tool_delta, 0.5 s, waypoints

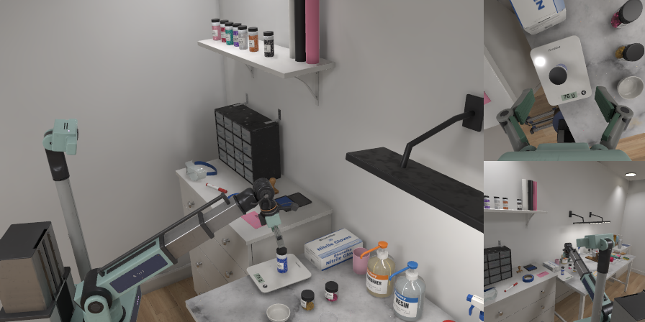R 70 1073 1541, 21 98 5, 15 2 -99, 96. Base. Camera 1258, -3 43 90, 100 7 0

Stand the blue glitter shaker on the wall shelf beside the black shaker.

R472500497506543480500 B500500500
